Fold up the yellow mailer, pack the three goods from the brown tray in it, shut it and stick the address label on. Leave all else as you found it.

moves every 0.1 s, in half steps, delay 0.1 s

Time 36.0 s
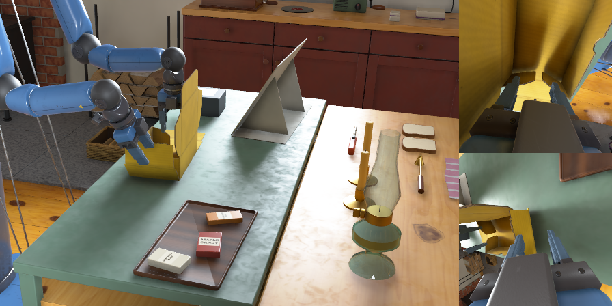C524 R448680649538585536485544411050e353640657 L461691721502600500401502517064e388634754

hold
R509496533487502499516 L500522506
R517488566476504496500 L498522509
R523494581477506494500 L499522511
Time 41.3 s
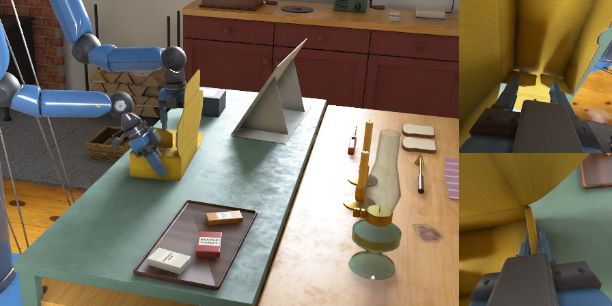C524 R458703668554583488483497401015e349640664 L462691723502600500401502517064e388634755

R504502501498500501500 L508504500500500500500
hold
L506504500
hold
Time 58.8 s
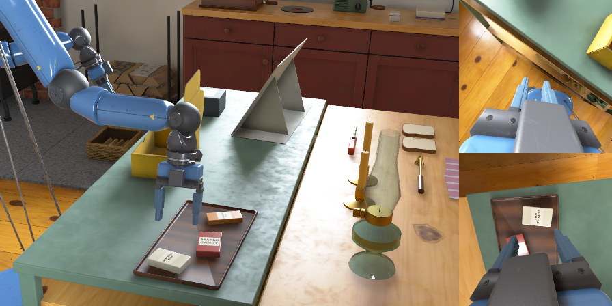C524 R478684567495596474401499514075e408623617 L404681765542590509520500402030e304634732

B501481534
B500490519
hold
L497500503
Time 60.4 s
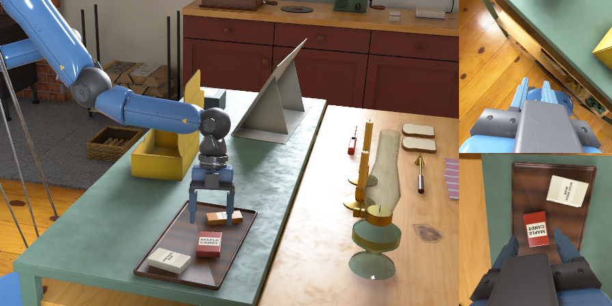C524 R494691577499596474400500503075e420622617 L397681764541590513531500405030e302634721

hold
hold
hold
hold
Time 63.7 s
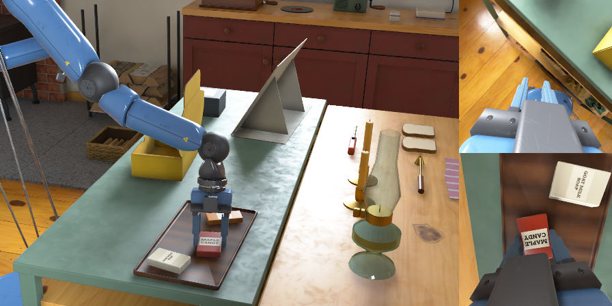C524 R493705576499596474400500504055e424618615 L397681764541590513531500405030e302634721

R491436512500486500500
R478430526500474500500
R461448551500468500500
R448476573500464500500
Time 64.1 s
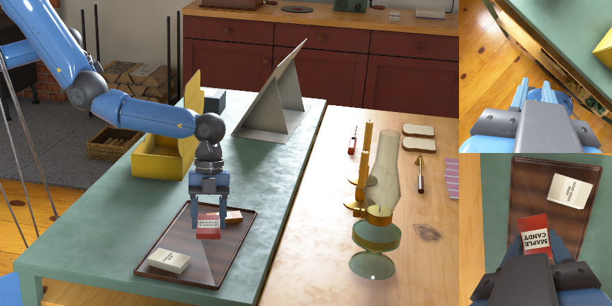C524 R492692578502596474400500494055e415626619 L397681764540591513531500405030e302634721

R439492583500464502500
R437494585502464502500
R437494585502464502500
R437494585500464500500
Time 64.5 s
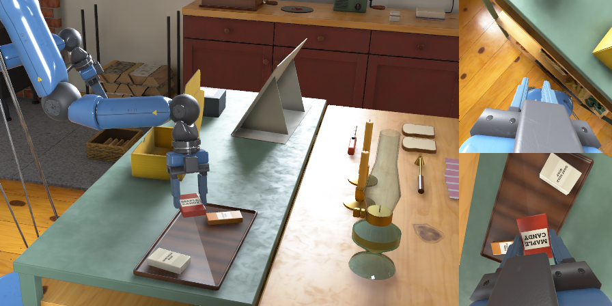C524 R479688595509596475405500467055e396636628 L397681764540591513531500405030e302634721

R439494585500464500500
R437494587502464502500
R437494587502464502500
R437494587500464500500
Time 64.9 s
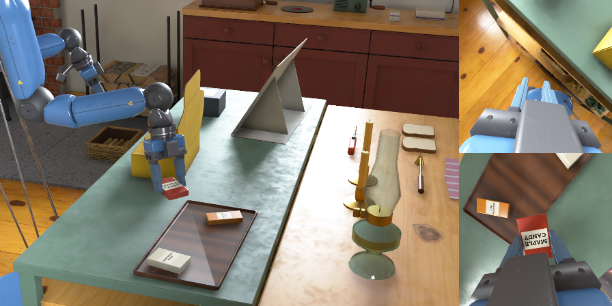C524 R465686614515596478418500443055e378640633 L397681764540590513531500405030e302634721

R438494587500464500500
R438496587502464500500
R452496592502464500500
R471496598502464500500
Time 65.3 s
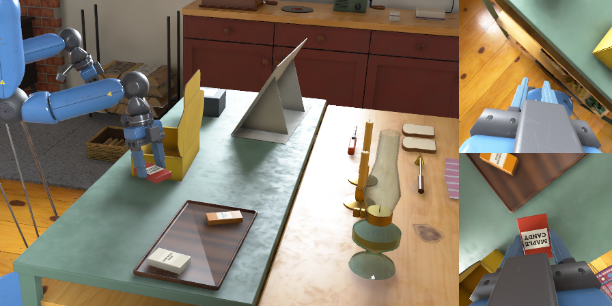C524 R452685633521596483436500423055e361641634 L397681764540590513531500405030e302634721

R492498603500464502500
R512500607500464502500
R520502609502464500500
R522502609502464500500
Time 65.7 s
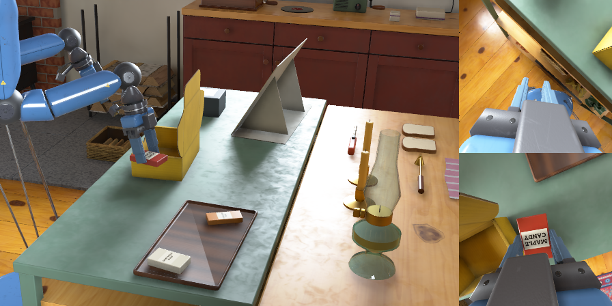C524 R449684655524596488459499409055e362641632 L397681764541590513531500405030e302634721

R522500609502468500500
R520498609502476500500
R520498607
R520500607502496500500
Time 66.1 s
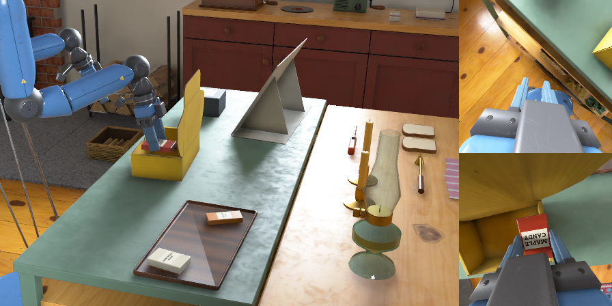C524 R454684678526596494481499402055e373641638 L397681764540590513531500405030e302634721

R520500607
R521500605
R517518592
R513544574
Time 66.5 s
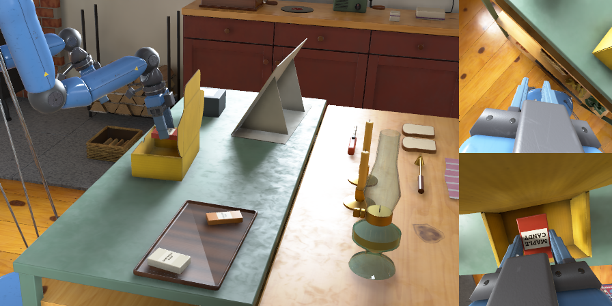C524 R458684701526597495482500402055e385638650 L397681764540590513531500405030e302634721

R507574544
R503592517
R500576500
R498544498500500500510
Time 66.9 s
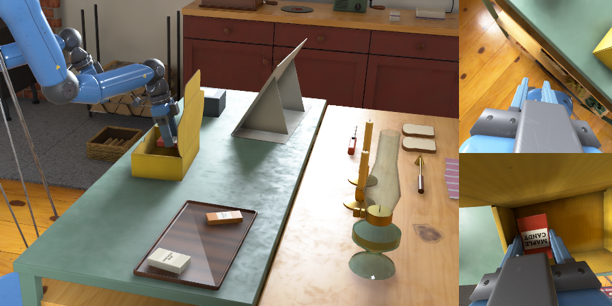C524 R460699712525597495482500402055e390635658 L397681764541590513531500405030e302634721

R498520498500500500507
hold
hold
hold
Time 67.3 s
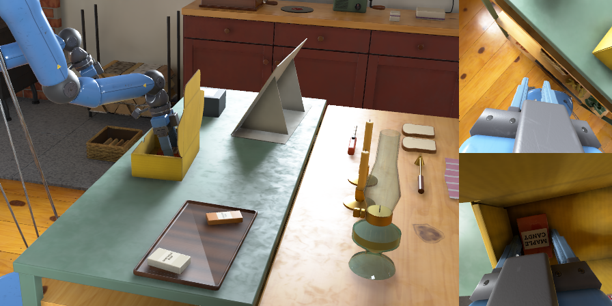C524 R460705712525597495482500402062e390635658 L397681764541590513531500405030e302634721

hold
R500468500
R500432498
R498410491
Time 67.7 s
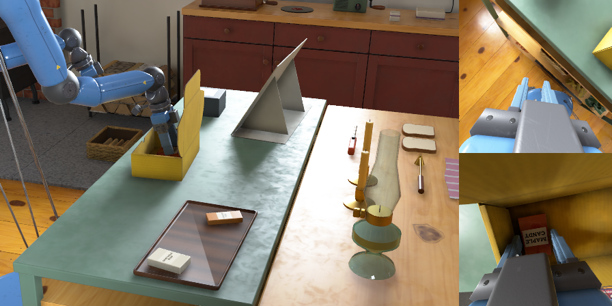C524 R460700712526597495483500402062e390635658 L397681764540591513531500405030e302634721

R495408476500500500500
R490438441
R485474409
R480494391
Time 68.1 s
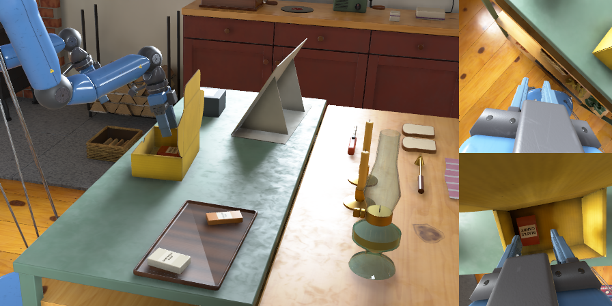C524 R458685703526597496483500402062e386637653 L397681765541590513531500405030e302634721

R479498389
R478500391
R478502391500496502500
R478502391500494502500
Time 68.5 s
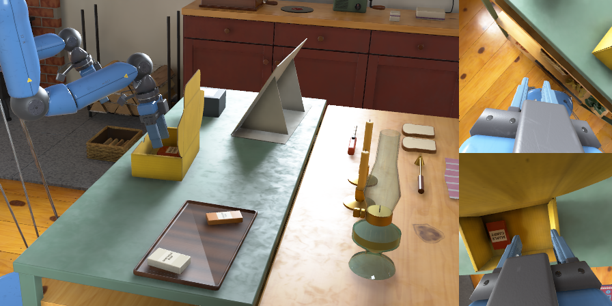C524 R454684679525597496483501401062e374640639 L397681764541590513531500405030e302634721

R478502391497492503500
R480502393497490503500
R482502394499490504500
R496502395499492504500
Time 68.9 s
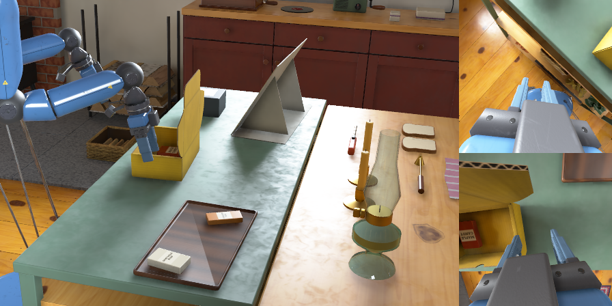C524 R449685655523597498490500400062e362641633 L397681764541590513531500405030e302634721

R517504401499492504500
R552508419497492503500
R581512436497490503500
R596512443499490504500
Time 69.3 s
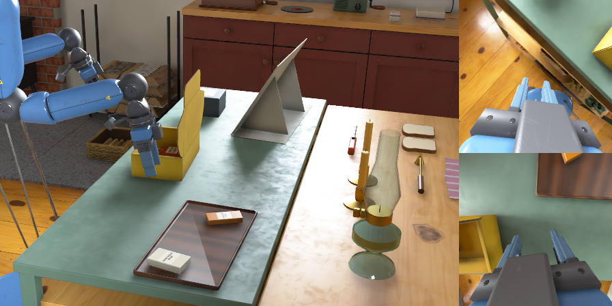C524 R456686636520598499497500400062e363641634 L397681764541590513531500405030e302634721

R598512445499492504500
R596512445499492504500
R595510447500490502500
R595508447500490502500
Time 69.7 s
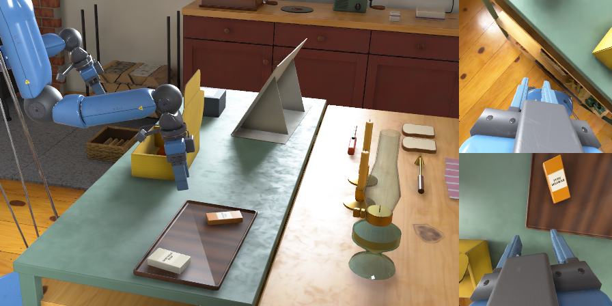C524 R477689623517599501504500400062e385639633 L397681764541590513531500405030e302634721

R593510446499492504500
R593510446499492504500
R588508451498492502500
R556504469498494500500
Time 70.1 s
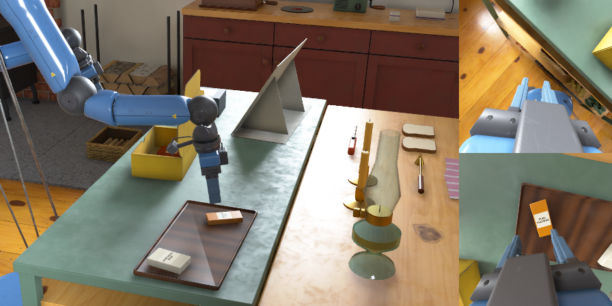C524 R497691611514599502511501401062e408631627 L397681764541590513531500405030e302634721

hold
hold
hold
hold
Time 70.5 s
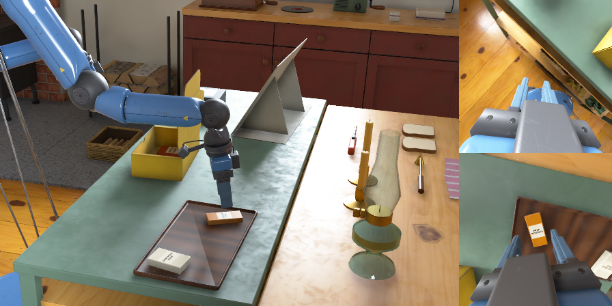C524 R502692609514599502513500401062e416626624 L397681764541590513531500405030e302634721

hold
R502502500
R504504501
R502502500
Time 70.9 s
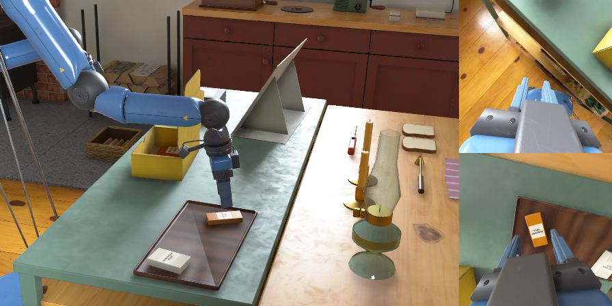C524 R502692609514599502513500401062e416626624 L397681764540590513531500405030e302634721

hold
hold
hold
R498518498500496500500
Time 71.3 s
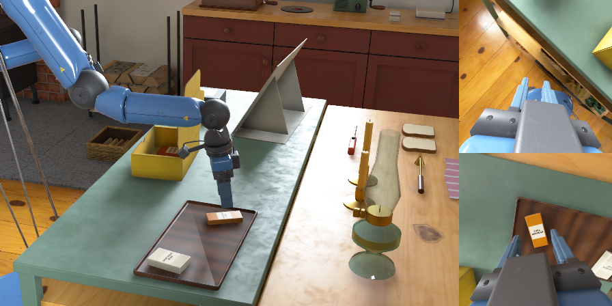C524 R502692609514599502513500401062e416626624 L397681764541590513531500405030e302634721

R497538497500490500500
R497546497500490500500
R498542498500490500500
R500536500
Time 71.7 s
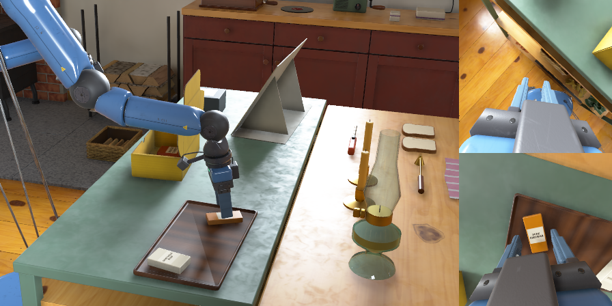C524 R502700609514599503519500402062e417625624 L397681764541590513531500405030e302634721

R500530500
R500518502
hold
hold
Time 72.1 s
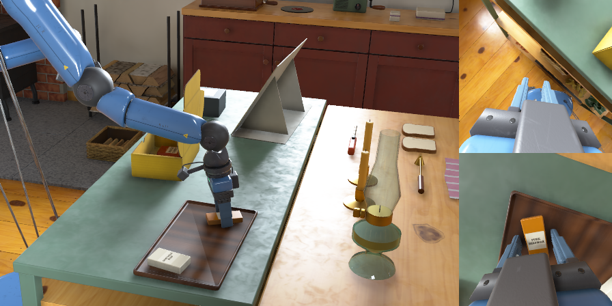C524 R502706609514599503521500402062e419624623 L397681764541590513531500405030e302634721

R500500500500500500460
R500500500500500500460
R500498500500500500460
hold
R500500500500500500460
R498500500500500500460
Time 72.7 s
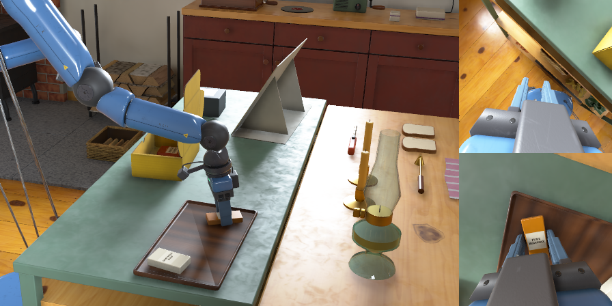C524 R502706609514599503521500402041e419624623 L397681764541590513531500405030e302634721

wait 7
R500500498
hold
hold
hold
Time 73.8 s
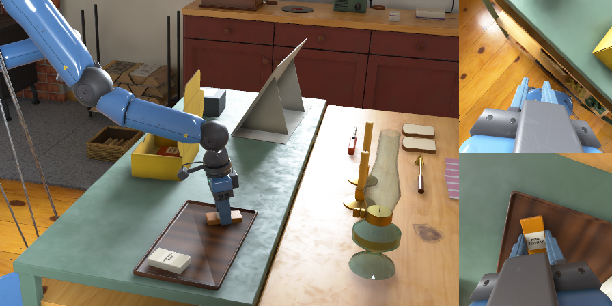C524 R502706608514599503521500402039e419624623 L397681764541590513531500405030e302634721

R498476500
R496450501
R483432511500504500500
R464428523500510500500
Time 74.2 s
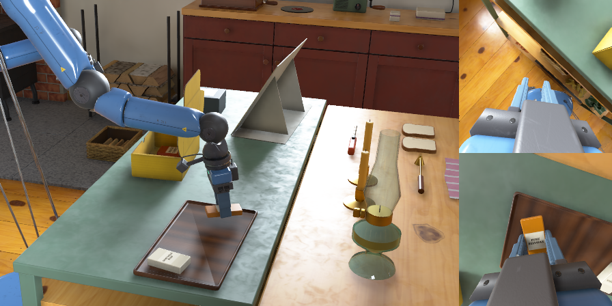C524 R501698609514599503520500402039e417626624 L398681764540591513531500405030e302634721

R437448536500512500500
R416476548502512502500
R407490554502512502500
R404492555500512500500
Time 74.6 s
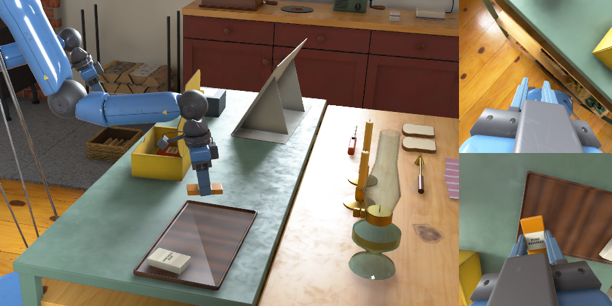C524 R487689617514599502511500401039e402634628 L397681764540590513531500405030e302634721

R404492555500512500500
R406492556502512502500
R406492556502512502500
R406492556500512502500
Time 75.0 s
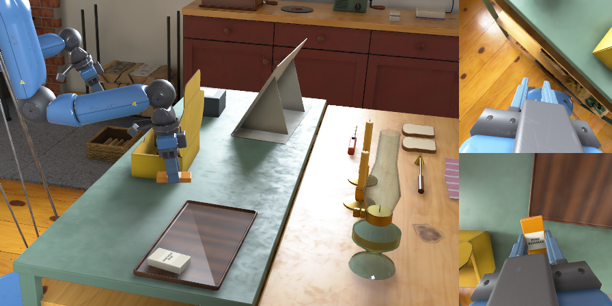C524 R466687629514599500502500400039e381640633 L397681764540590513531500405030e302634721

R410490558500512500500
R422492567502512500500
R457496585502512502500
R493498599500512502500
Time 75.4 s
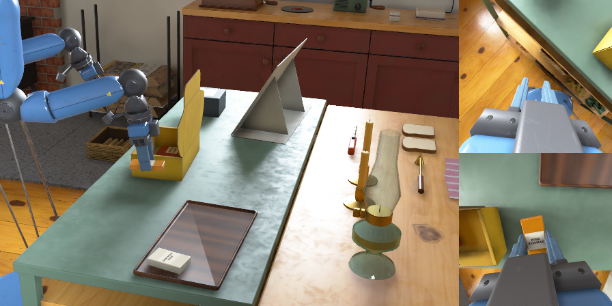C524 R448685643514599499493500400039e362641634 L397681764541590513531500405030e302634721

R514500605500512500500
R522500607502510500500
R524500609502508500500
R522498609502506500500
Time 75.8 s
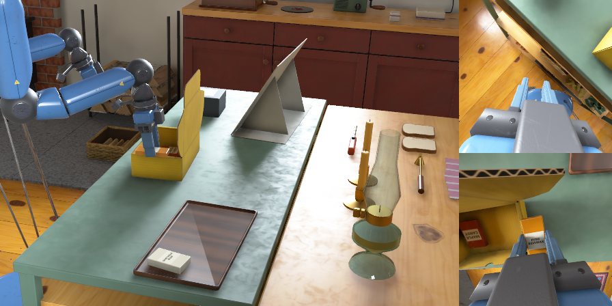C524 R451685666514599497485499401039e369641635 L398681764540591513531500405030e302634721

R522498609
R523502605
R519524594
R515552575
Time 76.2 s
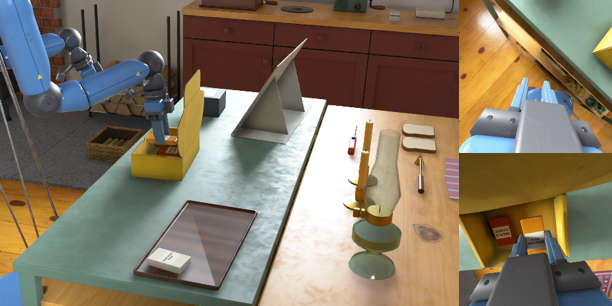C524 R456685689514599497483500402039e382639644 L397681764541590513531500405030e302634721

R509580543
R503592513
R500572500
R500542500500500498510
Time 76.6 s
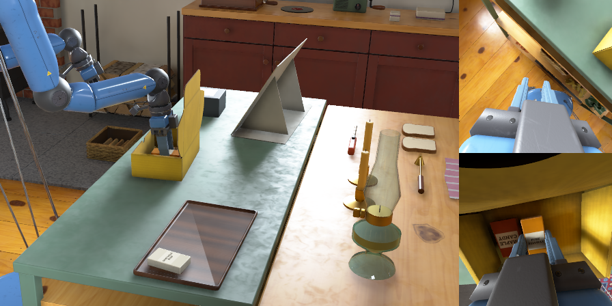C524 R457702697513599497483499401039e386638649 L397681764540591513531500405030e302634721

R500518500500500500507
hold
hold
hold
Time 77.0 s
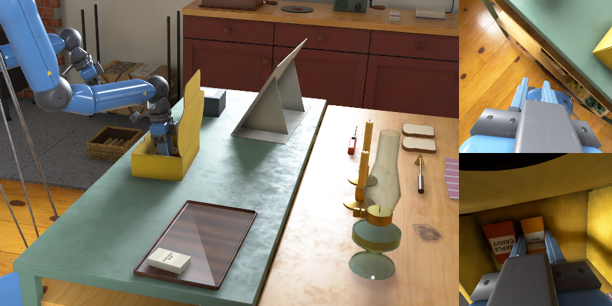C524 R457706697513599497483500401044e387637650 L397681764541590513531500405030e302634721

hold
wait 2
R500466500
R500430500
R499410494
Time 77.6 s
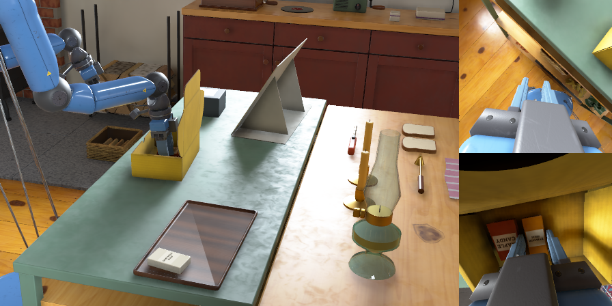C524 R457701697514599498483500401046e386638649 L397681764540590513531500405030e302634721

R496408481500500500523
R487436446
R480472410
R478492393
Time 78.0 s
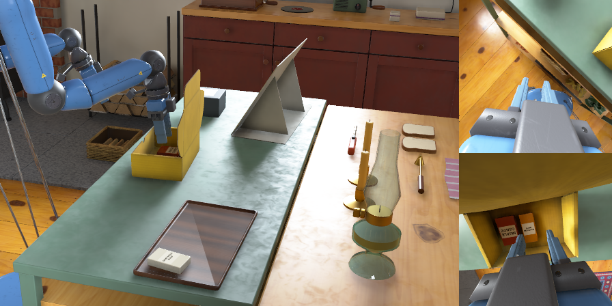C524 R455685689514599498483500401047e383639646 L397681764541590513531500405030e302634721

R478498391
R478502393
R476502393
R476502393500504502500
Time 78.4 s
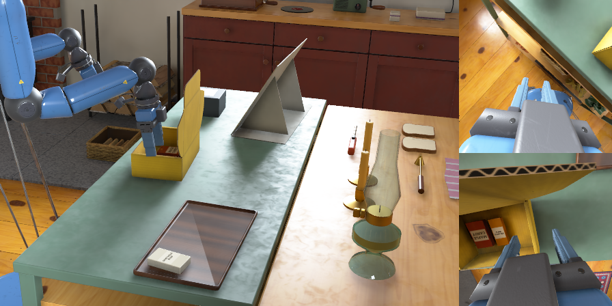C524 R451684665514599498483501401069e372641636 L397681764541590513531500405030e302634721

R478502393499506504500
R486504393499506504500
R497506391499508504500
R513506392499508504500
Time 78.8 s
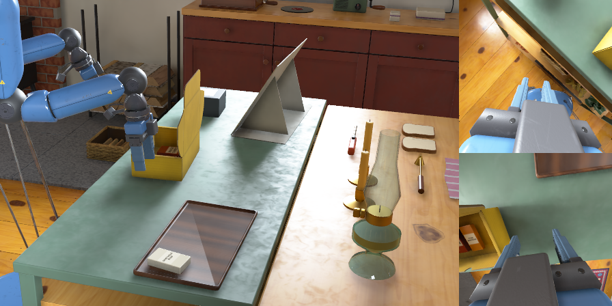C524 R447685642511599499479501402069e362641634 L397681764541590513531500405030e302634721

R527508393499506504500
R533510395499506504500
R535510395499506504500
R535510395499506504500
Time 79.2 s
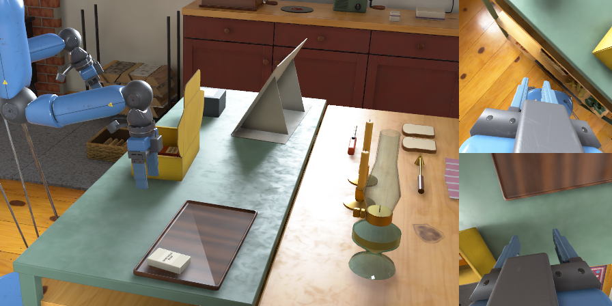C524 R453687619508600499474501403069e369641634 L397681764541590513531500405030e302634721

R533508395499508504500
R532508396499508504500
R532508396499506504500
R533508395499506504500
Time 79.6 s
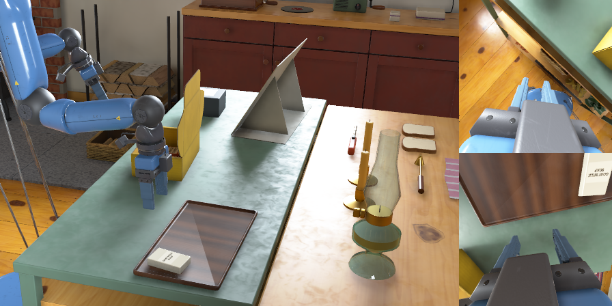C524 R460689596505600499469501405069e382640629 L397681764541590513531500405030e302634721

R535508395499506504500
R535508395499506504500
R532508396501506504500
R533508395502506502500
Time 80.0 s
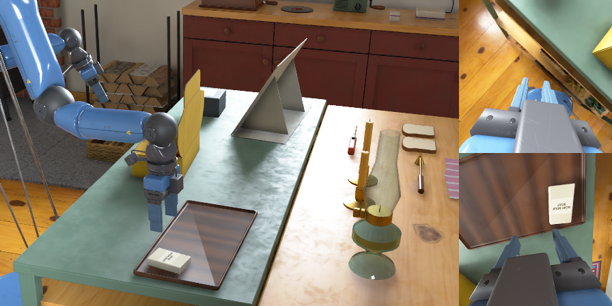C524 R467691573502600500465500406069e396634617 L397681764541590513531500405030e302634721

R531506402500506502500
R519502441498504502500
R506500481
hold
